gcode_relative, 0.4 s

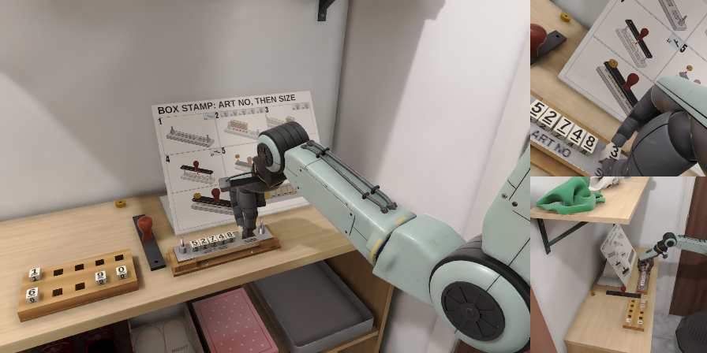R 529 285 55, 2 1 -100, 94 34 2, 7, tips 19 38 148, 21 74 150, 8 55 76, -14 52 68. Camera -139 291 508, 89 -6 -45, -6 -100 3

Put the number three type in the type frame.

G91 G1 X0.2 Y0.3 Z-4.1 A0.0 B0.0 C0.0 S0.0
M100 (thumb) -0.5 -4.9 2.4
M100 (index) -1.1 4.4 2.4
